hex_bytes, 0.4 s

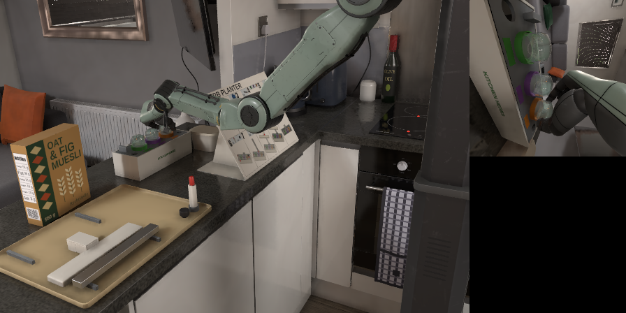R -272 484 1545, 27 65 71, -93 0 35, 26, tips 19 25 149, 20 85 150, 8 54 76, -13 52 67. Base. Camera 603, -1 37 93, 100 4 0

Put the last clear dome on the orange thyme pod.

8047FF803800800800C857EA77281D7EF885819800800800800800800800800800
